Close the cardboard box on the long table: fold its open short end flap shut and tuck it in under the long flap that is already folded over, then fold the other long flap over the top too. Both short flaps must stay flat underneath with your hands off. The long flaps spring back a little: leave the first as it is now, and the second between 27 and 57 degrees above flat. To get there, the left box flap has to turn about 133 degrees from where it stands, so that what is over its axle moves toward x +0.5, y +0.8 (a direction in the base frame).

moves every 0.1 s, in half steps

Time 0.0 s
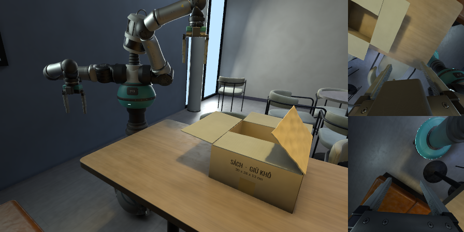C520 R374585491500600500600500494080e325540535 L522516474500600499400500506080e465482500

L500500500500500500497
L503504497
L511510494497498500500
L515514493494496499500
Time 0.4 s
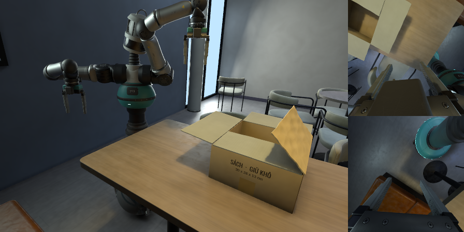C520 R374585491500600500600500494080e325540535 L524517473500600498400500505077e466482499

L515514493494494499491
L519520489493494498500
L530528483490492498487
L544542474485488497500
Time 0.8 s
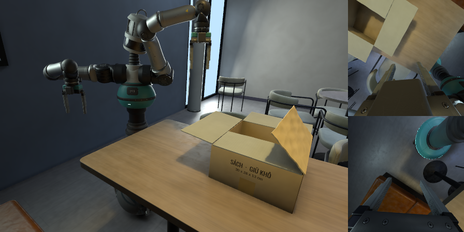C520 R374585491500600500600500494080e325540535 L528521471501600493400501500060e467482498

L558556467482484497483
L567564462479482497500e532508479
L571568460478480495482e535508479
L571566460476480494500e536510478
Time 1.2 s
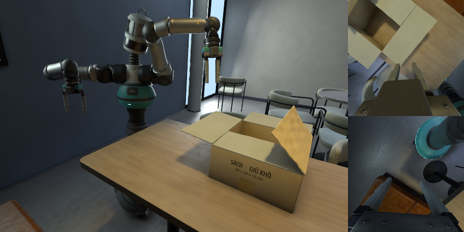C520 R374585492500600500600500494080e325540535 L544537461507597476401503485030e474484493

L571566460476480494483
L571566460475480495500
L572566461476480496488
L569562464478482495500
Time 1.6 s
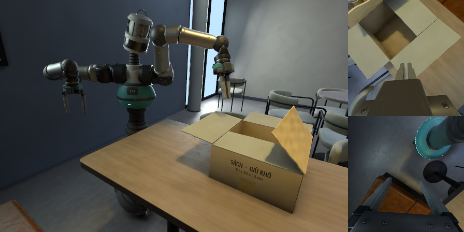C520 R374585491500600500600500494080e325540535 L560551452514591461405502469007e484488487

L561556467481484495500
L544540474486488496500
L524522485492494496500e519504497
L514512491495496497500
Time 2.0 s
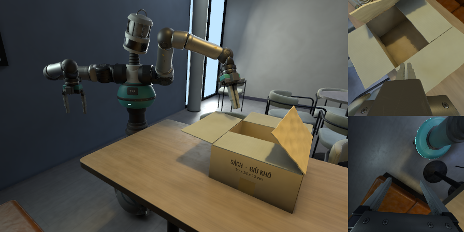C520 R374585491500600500600500494080e325540535 L569559448520587454407501462007e492491484

L511510494494496499493
L511512494
L512510493497498500500
L509506495496498498500
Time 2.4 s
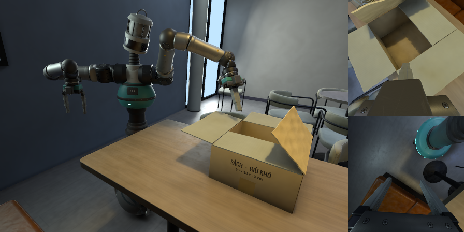C520 R374585491500600500600500494080e325540535 L571561446521585452408500460000e494492484

hold
L500500500
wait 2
L502504496
L504512489
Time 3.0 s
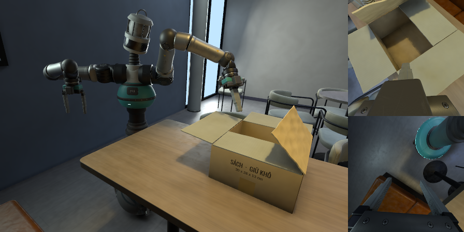C520 R374585491500600500600500494080e325540535 L571562446521585451408500460000e494492484

L511526478
L516542466
L520554458
L523560455
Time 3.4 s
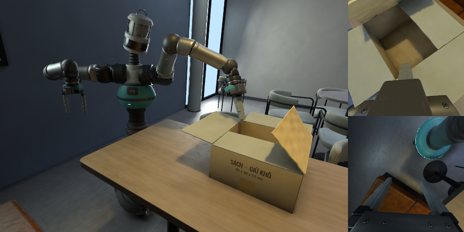C520 R374585491500600500600500494080e325540535 L574569440521585451408500460000e499498480

L512558467
L495552488500500500500
L478534505
L466516515
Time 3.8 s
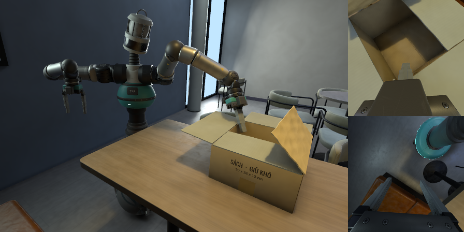C520 R374585491500600500600500494080e325540535 L574581435521585451408500460000e501504476

L447504518
L432498515e442472509
L432496512
L442498512500500500510
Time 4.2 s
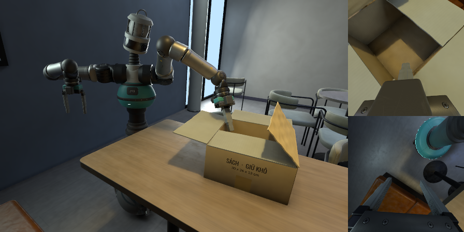C520 R374585491500600500600500494080e325540535 L561581438521585451408500460000e490499478

L462486508501500502509
L484464503501500502517
L497446500500500500500
L502434499500500500516
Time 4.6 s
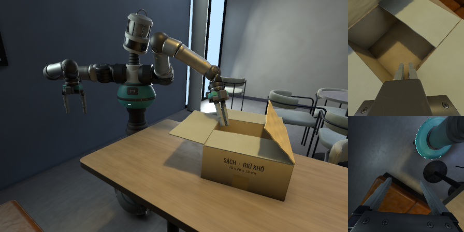C520 R374585491500600500600500494080e325540535 L556574439521585451408500460017e483496480

L502434499
L502442499
L502460499
hold
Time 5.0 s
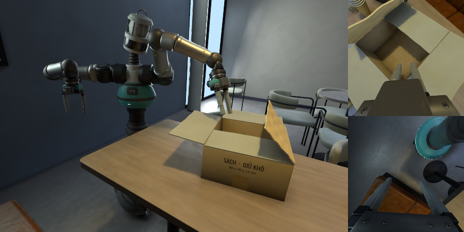C520 R374585491500600500600500494080e325540535 L556562440521585452408500460025e481492483

hold
hold
L500500500
R503500500 L500498500499502498500
R510498500502504499500 L506492501498508494500
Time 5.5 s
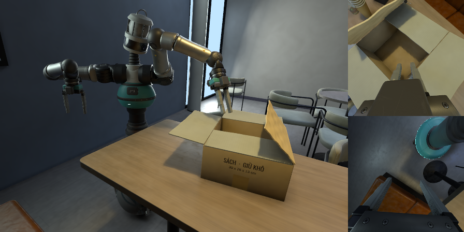C520 R374585491500600500600500494080e325540534 L556561439521585451408500460025e481492484

R520496499503506495496 L514486501496514493503
R524496498503508495500 L521478503495520488500e522480518
R524496498503508495496 L524472504493526485503e528476524
R523496499503508495500 L525470505492528484500e530476524
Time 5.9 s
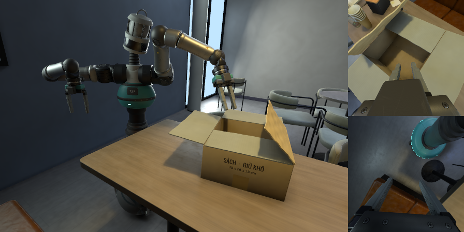C520 R379584491503600502599497488075e325541530 L560557440521581445404507474030e485488487

R527494498505508493496 L529468504490528482503
R537494498505512491500 L529468504492530481500
R550492498507516489493 L531468506492530481503
R569488495508522485500 L534468506490530482500
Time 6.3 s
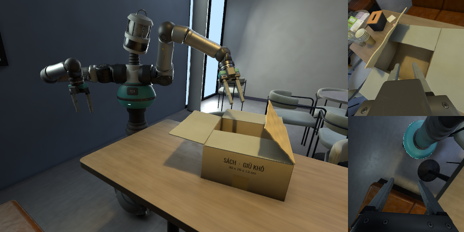C520 R387583491510599506597491479064e327543523 L567550441518574435402520495036e493484492

R583484494512526480493 L538468508490530482503
R587484493513528479500 L539470509492532481500
R587484493512530480493 L543472511492532481505
R589484494512530480500e529502450 L553476513492530481500
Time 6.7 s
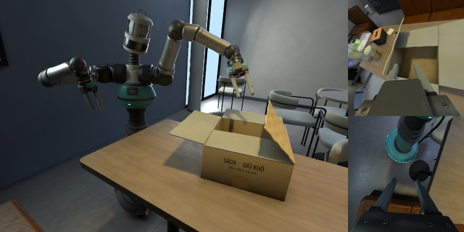C520 R405580489526596511589480458050e333545510 L576543444512567427407534516044e505482498

R590482493513528479493 L560482516492530481506
R589482491513528479500 L567492518490530482500
R586484491512528480494 L571502519492528484505
R577484493510526481500 L568508519493524485500
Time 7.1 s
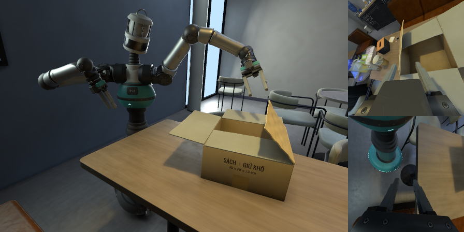C520 R425576487543589512574473438037e340547499 L590541448504561421419548534055e524486505

R566486492510522484496 L558510517493518488500
R557488494510520487500 L539508512496510493500
R547488494507516489500 L522504505497504497500
R526494497502508493500
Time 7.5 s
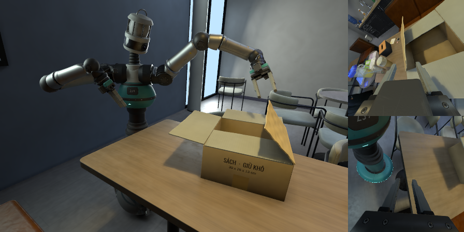C520 R438573486554584511561471426033e345548493 L599543450499559419426554540055e534493508

R509498498
R500500500 L500500500
hold
R504500499502502499496 L500504497500500500497
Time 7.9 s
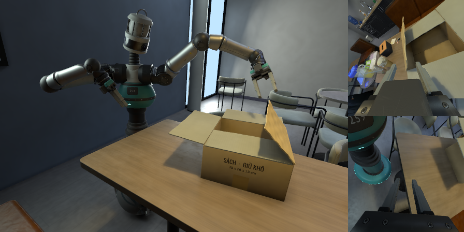C520 R439573486555583510559470425033e345548493 L599543450500558419426554539054e534493508

R523496496503508495500e506496492 L502516483
R545490494507514489492 L502528467500500500495
R557488494508518488500 L502534459
R565486493508522485493 L502532459500498500493
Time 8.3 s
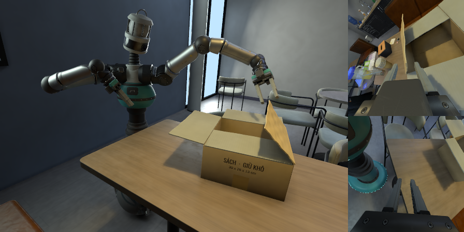C520 R449571484562578508548470418020e349548489 L600549443500558419426554539043e536497506

R575484490510526481500 L502532462
R582482489512528480493 L501528463500500500494
R586480488512528480500 L501526463
R582480489512528480500 L500524469500500500466
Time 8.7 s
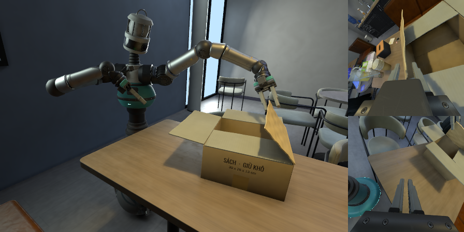C520 R468567482573568500525472407010e359550482 L600555435500559419426554539030e537502501

R569484489510524484500 L500518474
R553488492508518488500 L499512480
R536490496505512491500 L500506490
R522494498505508493497 L500502497
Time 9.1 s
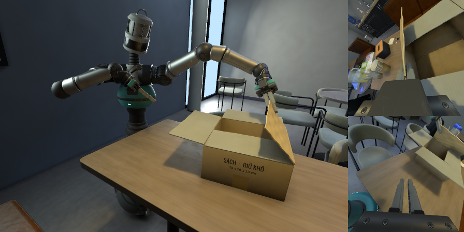C520 R478564480579562494511476404010e368551478 L600558431500559419426554539004e538505499

R517496499503506495500
R517498496502506496494e513498494 L497500500501500502500
R517496496502506496500e513496494 L486496499505496509500
R517494496502506496500 L473492496507492518500
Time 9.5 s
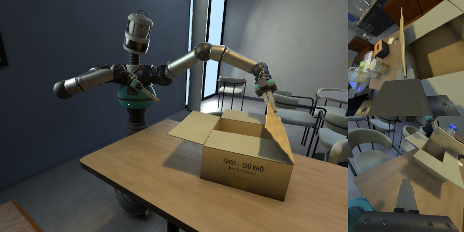C520 R482564480580559492507477403000e371552477 L599557432499560420424552539004e537505499

R516496497502506496500 L461488496510490525500
R516498497502506496500 L456488497511488529500
R510498500 L457488499511488532500
R503500500502502499500 L456490497510488534500
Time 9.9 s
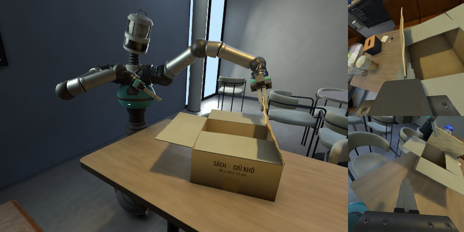C520 R485563479581557489502478402000e374552476 L589554431491566425410527534004e532501496

L457492499508488532500e487484500
L456492500508488532500
L456494500508488535500
L459496500505488535500
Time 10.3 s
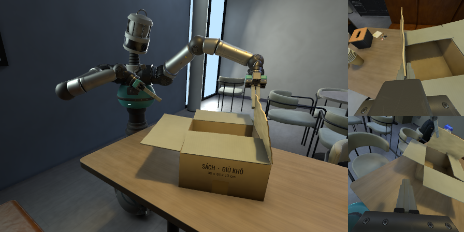C520 R485563479581557489502479402000e374552476 L579553431482567428403502526004e528498496

L457498502505488535500
L457500502505488535500
L459502503502488534500
L460504505504488533500
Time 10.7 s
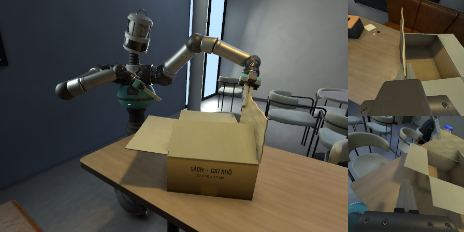C520 R485563479581557489502479402000e374552476 L570552432472564428404477516004e526496496

L467504504502490527500
L474504503501494520500
hold
L497502500500500503500
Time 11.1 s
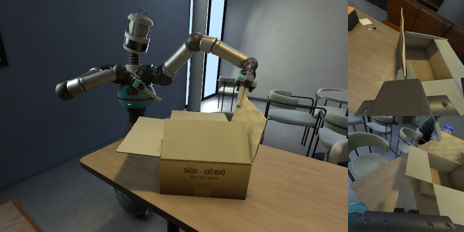C520 R485563479581557489502479402000e374552476 L566553432468561428407465512004e525494496

hold
hold
R502512496
R505528493
R512548490
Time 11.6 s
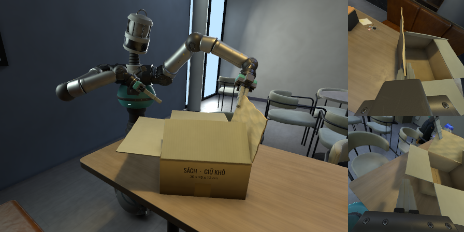C520 R485565479581557489502479402000e374554476 L566553432468561428407465512004e525494496

R520564486
R528572484500502500500
R537572482
R548564483498502501500
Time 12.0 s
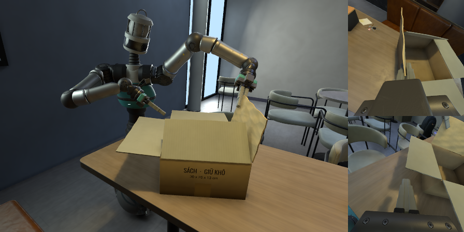C520 R491581475581557489501479402000e378564478 L566553432468561428407465512004e525494496

R557550487498504501500
R559520487500506500500
R557490487502508496500e555498491
R542462491502510496500
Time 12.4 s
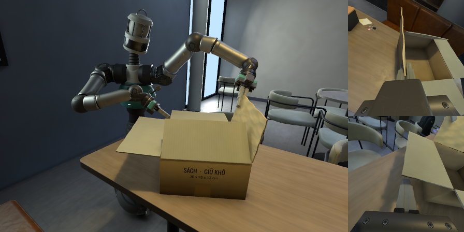C520 R504586472581557486497479402000e390568477 L566553432468561428407465512004e525494496

R525442495503512495500
R512428495502514493500
R506420492501514492500
R502418480502516490500
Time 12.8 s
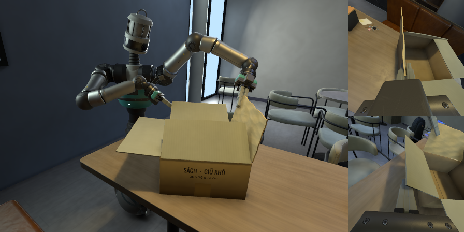C520 R508571471582553478487481403000e396563475 L566553432467561428407465512004e525495496

R499420467504518492500
R498426450504520492500
R500436435501522489510
R499450418498524486507
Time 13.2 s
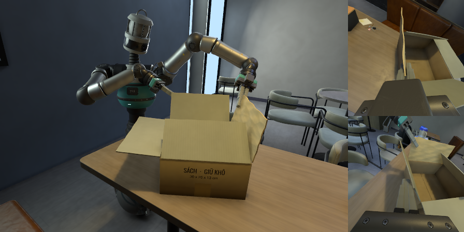C520 R508556462582548469473484405000e399557473 L566553432467561428407465512004e525495496

R500464406497524481514
R502476402495524478500
R505486402492522478521
R505494405491520479500
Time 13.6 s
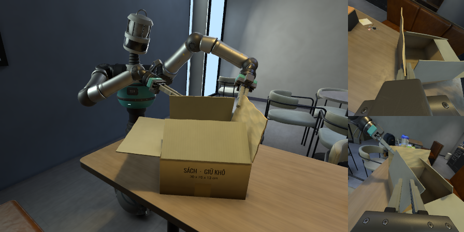C520 R508549439581534452453488413023e400559474 L566553432467561428407465512004e525495496

R504498408489520481521e512524508
R503500419490516485500
R501502432493512488522
R499502436492510491500
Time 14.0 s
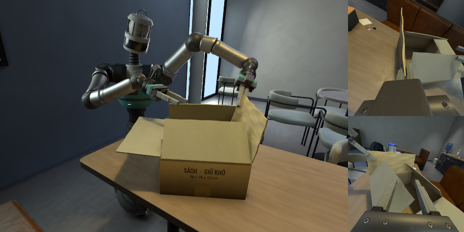C520 R509548423578522441442488419049e403563475 L566553432467561428407465512004e525494496

R499504436494508492518
R499504433495506494500
R498506432495506494512
R497514437496504495500
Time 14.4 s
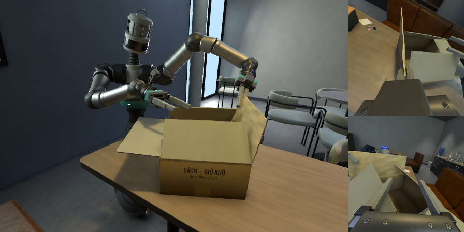C520 R509549407575514436437488424079e407563475 L566553432467561428407465512004e525494496

R498528447499504498500
R499544464503502500500
R502556483507500505500
R498568491510500512500e502492496
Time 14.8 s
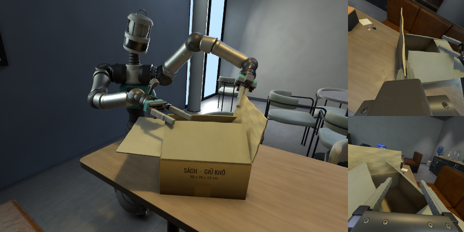C520 R508556398575514435436489424079e410562475 L566553432467561427407465512004e525494496

R499568493512500521500e503478495
R499562493513498528500
R500554497513496531500
R499544498511496529500
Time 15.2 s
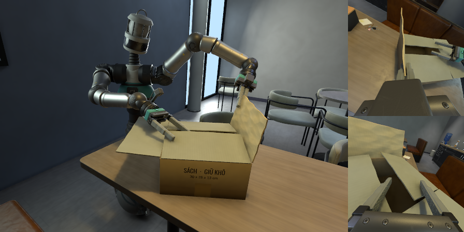C520 R508571397570535438439484422080e412556474 L566553432467561427407465512004e525494496

R500532500509496524500
R501516502504498515500
R500506500
hold
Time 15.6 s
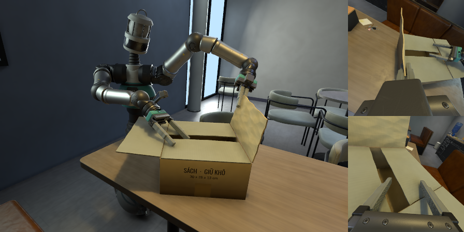C520 R508575397567545441442480421080e416552474 L566553432467561427407465512004e525494496

hold
L489500499500500487500
L480500501500500474500
L474500500500500469500
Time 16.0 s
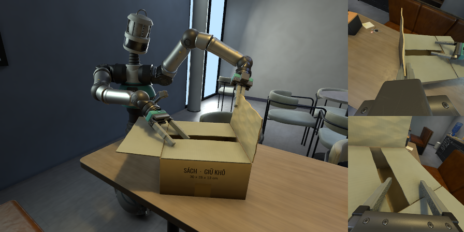C520 R508575397567545441442480421080e416552474 L563552432476563427403477512004e520491496

L474502500500502469500
L474502500499502467500
L473504502500502466500
L473506502502502467500
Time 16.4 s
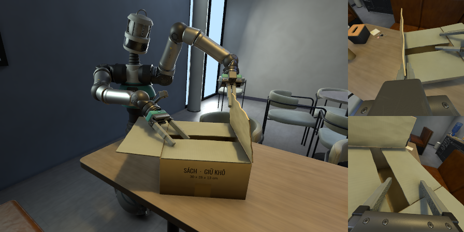C520 R508575397567545441442480421080e416552474 L558552432493566425401504512004e505484495

L474508503500500469500
L476510502500500469500e442488502
L476510502502502467500e444492502
L476512502502502467500
